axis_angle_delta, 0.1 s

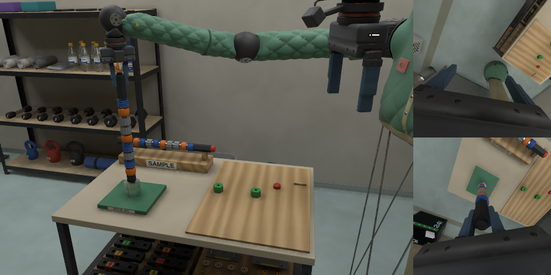R 1077 -178 1244, 0 0 -100, -94 -34 0, 29. L 574 445 1343, 0 0 -100, 0 -100 0, 110. Base. Camera 861 1014 1503, -6 -93 -37, -100 7 -2

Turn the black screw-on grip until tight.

right position: 0.0 0.0 0.0; rotation: 0.00 0.00 -1.00 26.6; gripper: 1.7
left position: 0.0 0.0 0.0
base: 0.0 0.0 0.0
